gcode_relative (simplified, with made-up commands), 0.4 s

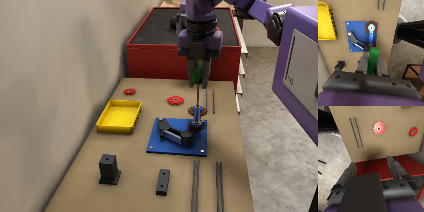R 333 -350 194, 0 0 -100, 98 -18 0, 94. L 368 -49 188, 0 -1 -100, -94 33 0, 21. Base. Camera 480 593 506, -2 -86 -51, -100 4 -3

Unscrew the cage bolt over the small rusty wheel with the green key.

T2 G91 G1 X-1.1 Y-0.1 Z5.2 A0.1 B0.2 C-29.4 S0.0
